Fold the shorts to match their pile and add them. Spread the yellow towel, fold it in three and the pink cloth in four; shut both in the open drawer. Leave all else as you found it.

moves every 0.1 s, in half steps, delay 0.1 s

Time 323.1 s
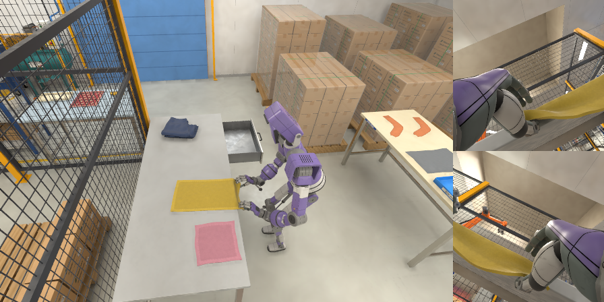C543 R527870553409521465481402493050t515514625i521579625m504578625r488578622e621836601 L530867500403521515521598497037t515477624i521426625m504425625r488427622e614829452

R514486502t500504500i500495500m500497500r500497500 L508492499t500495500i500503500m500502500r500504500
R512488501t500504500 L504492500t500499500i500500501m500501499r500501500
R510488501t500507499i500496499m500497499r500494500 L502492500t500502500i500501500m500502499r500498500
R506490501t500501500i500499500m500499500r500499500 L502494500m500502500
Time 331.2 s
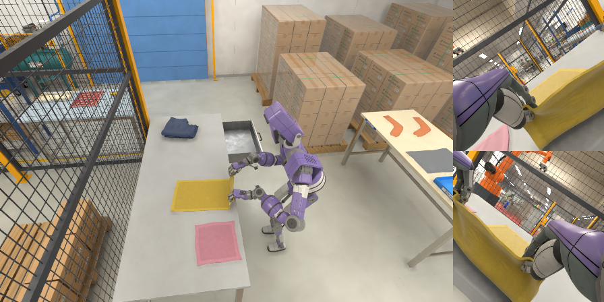C543 R513842553450585481421447470000t516540623i521556624m505550625r487549621e623837591 L512842499448585509584553486000t513457622i526450624m503445625r487452622e602808430

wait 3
B501500500
B509499500
B522499500
B537498500
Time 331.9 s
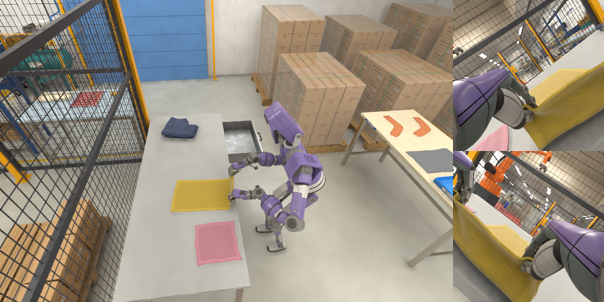C543 R512842553450584481421446470000t516540623i521556624m505550625r487549621e622837591 L511842499448585509584553487000t513457622i526450624m503445625r487452622e600808430

B549497500
R494504499500498498500 B555496499
B556496499
B550497500
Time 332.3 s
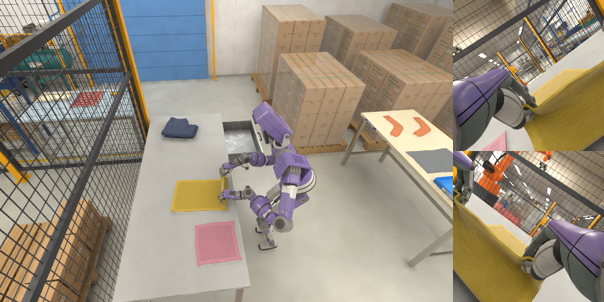C543 R492842552450585481421447470000t516540623i521556624m505550625r487549621e602837591 L491842498448585509584553487000t513457622i526450624m503445625r487452622e581808429

B540498500
B525498500
R506496501
hold
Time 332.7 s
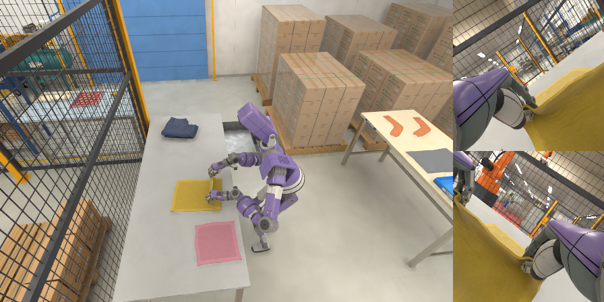C543 R474843552451585481421447469000t516540623i521556624m505550625r487549621e584837590 L473843497448585509584552486000t513457622i526450624m503445625r487452622e563808428

hold
hold
hold
hold
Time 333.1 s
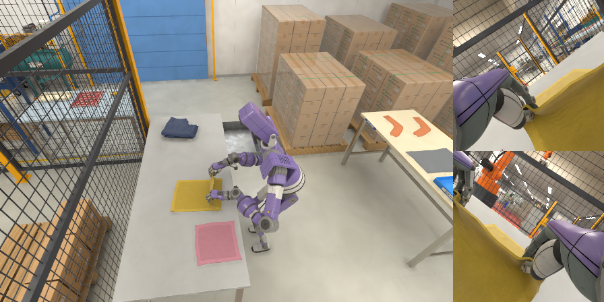C543 R475842552451585481421447469000t516540623i521556624m505550625r487549621e585837591 L474842498448585509584553486000t513457622i526450624m503445625r487452622e563808428

hold
hold
hold
hold
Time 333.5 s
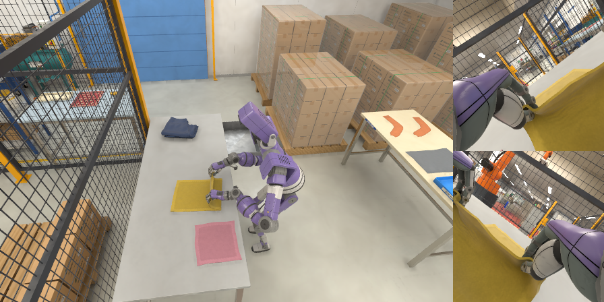C543 R475842552451585481421447469000t516540623i521556624m505550625r487549621e585837590 L474842498448585509584553486000t513457622i526450624m503445625r487452622e563808428

R498502500500500496500 L498502500498500496500
R494502499503502492500e481504506 L494502499499500492500
R490504497505502489500e466506512 L490504499499498488500
R488508497508502485500e456506515 L486508500498496484500
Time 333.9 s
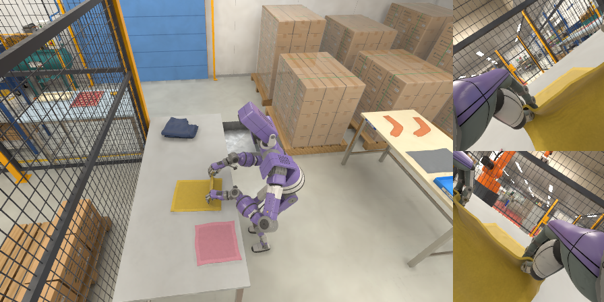C543 R474843552453586481419449470000t516540623i521556624m505550625r487549621e583837591 L473843498450586508585550486000t513457622i526450624m503445625r487452622e562808428

R484510498508502479500e444506514 L482510500496498479500
R482510498509504477500e436502515 L482510498497498475500
R480512496509504477500e432500517 L482512498497496474500
R482512496509502477500e432498517 L482512500497496475500
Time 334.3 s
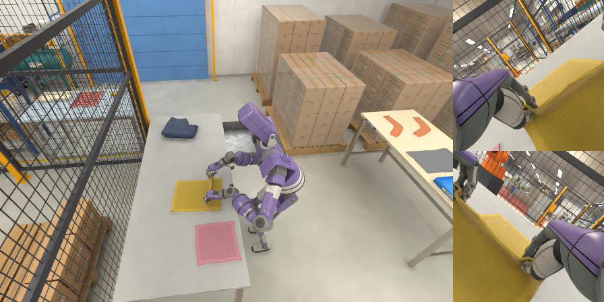C543 R471845552466593488412463469000t516540623i521555624m505550625r487549621e571838594 L470845497464593506592537487000t513457622i526450624m503445625r487452622e555807430

R482512498509502477500e432494517 L482512500497498475500i494513494
R480512498507502477500e430490516 L480512498497498475500
R480514498507502477500e432488513 L480514498497498475500
R482514498509504475500e438488499 L482516498497498475500i496515493
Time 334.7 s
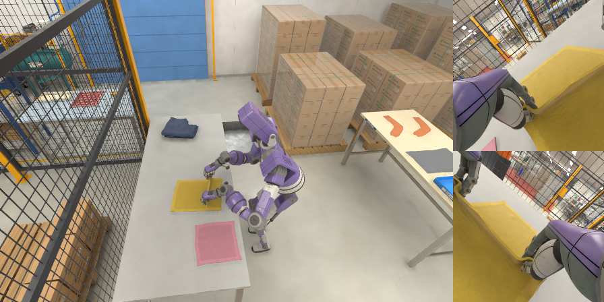C543 R468848551482598494407481469000t516540623i521555624m505550625r487549621e557837598 L467848497482598502598519489000t513457622i524449624m503446625r487452622e546805433

R482514496509502475500e443488488 L480514498497498475500t506475487
R482516496509502477500e445486492 L480514498497498475500
R482516498507502477500e443482502 L482516498497498475500
R482516500507502477500e446480496 L482518498497498475500r500501500
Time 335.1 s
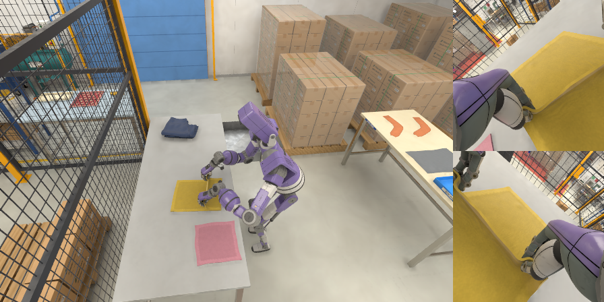C543 R465852551500600500405500470000t516540623i521555624m505550625r487549621e544834597 L463851497500600500599500490000t510457622i519448625m503446625r487452622e538804437

R482518500507502477500e451482487 L480518500497498475500m502511495
R482518498507502477500e453480491 L482518498499498476500
R484516498506502479500e454476499 L484516498498498478500
R486514498506502483500e462480496 L486514500498498482500
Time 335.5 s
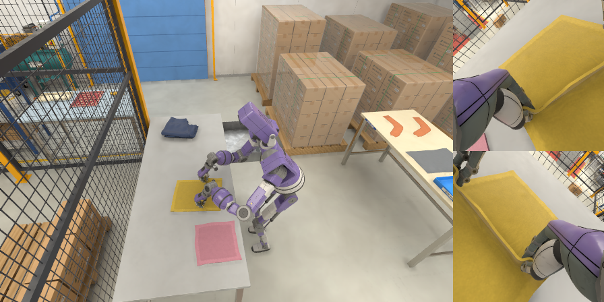C543 R461855550519598505406519472000t516540623i521555624m505550625r487549621e532830595 L460856497519598498598481492000t510457622i519448625m504445626r487453622e530803443

R490512501505500487500 L490510499498498486500
R494508499503500490500 L494508497499498490500
L496502500
hold
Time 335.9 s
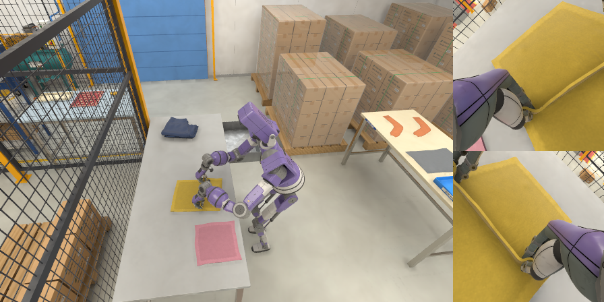C543 R460858550529595508408530474000t516540623i521555624m505550625r487549621e526827594 L458858497531595498595469493000t510457622i519448625m505445626r487453622e525802448

hold
hold
R490500499500500502500t503528486 L490500497500500504500t508475488
R482500498497500506500t502521491i499489497m499495497r500502501 L482500496501500506500t507482493i501511495m500508496r500497500
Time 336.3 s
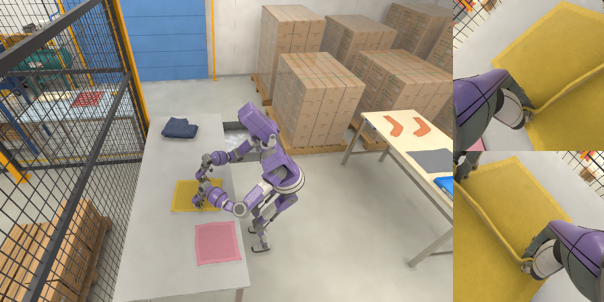C543 R459858550529595508408530474000t516540623i521555624m505550625r487549621e526827594 L458858497530595498595469493000t510457622i519448625m505445626r487453622e525802448

R482498498497500508500t500503498i500501500m499506499r500508501 L482498498501500508500t505499499i502498499m500498498r500494499
R484496500499500510500t500497501i500502501m499508500r500508500 L486496498501502510500t504506502i502495500m500498499r500493500
R488492501499500510500t499489501i500509501m500513500r501507499 L488492499501502510500t504513503i500489501m500493499r500490500
R490490499497500510500t499492501i500505501m500507501r500505500 L490490499501500510500t504511503i500493501m500497500
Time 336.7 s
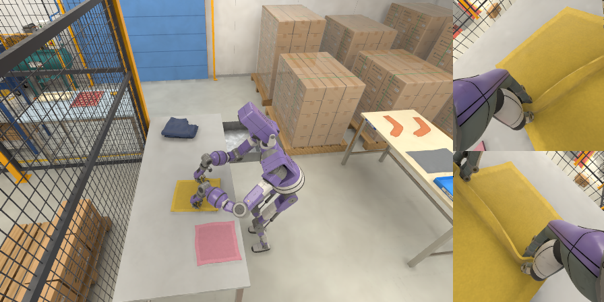C543 R455857550523597507407524474003t515538624i521557625m504556625r487556621e525826594 L454857496524597498597476492002t513460623i521444625m504442625r487446621e525802448

R492488499497502508500t500491501i500507501m500508501r500509500 L492486501501500510500t502511501i500491500m500493500r500492500
R492484499497504508500t500498500i500502500m500502500r500506500 L494484501499500508500t500502500i500499500m500499500
R494480499497504510500t500494500i500506500m500507500r500509500 L494480499501500508500t499505500i500495500m500494500r500491500
R498480502497504510500t500490500i500510500m500510500r500511500 L496480500501500510500t499509500i500491500m500490500r500490500
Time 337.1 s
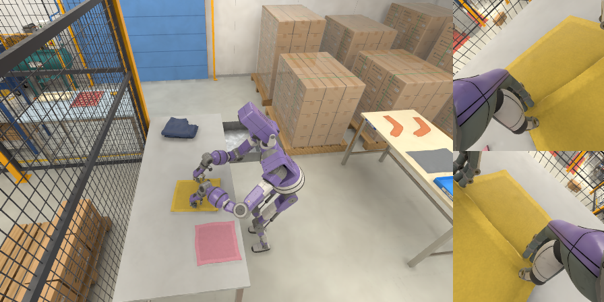C543 R453854550517598505405518475019t515530624i521564626m504564625r488564621e526826594 L452854496518598498598482492020t516471625i521436625m504436625r487437621e526802447

R504480502497504508500t500487500i500512500m500512500r500511500 L502480500501500510500t500513500i500487500m500487500r500489500
R508480501499504508500r500509500 L508478501501498508500r500490500
R512478501499504508500m500504500 L512478499499498506500
R516478502499504506500 L516480502499500506500
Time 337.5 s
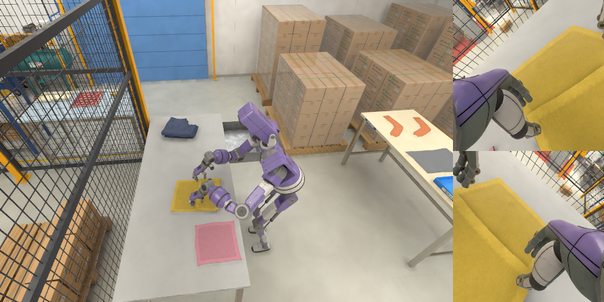C543 R454850550511599503403511478044t515517624i521576626m504576625r488577621e528827595 L453849496511599499599489493044t515483625i521423625m504424625r487424622e528802444

R518480502500504504500 L518482500499500506500
R520484502500502504500 L520484500502500504500
R520484502498502504500 L520484500502500504500
R520484504498504504500 L520482500500498504500
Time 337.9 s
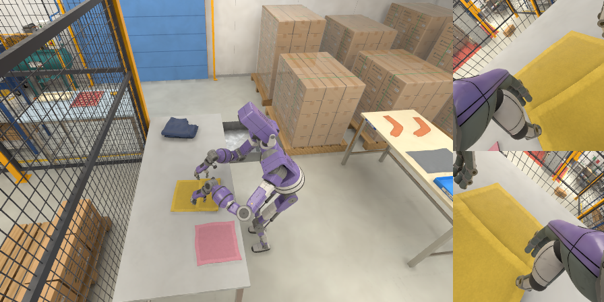C543 R458845550507600502402507480046t515516624i521577626m504577625r488578621e530829597 L457846496507600499600493493046t515484625i521423625m504423625r487422621e531801441

R522484502500504504500 L522482500500498504500
R522484502499504506500 L522486500502500504500
R524486503499504506500 L522488500502500504500e514494483
R524490503500502504500 L524490501499500506500e514494485
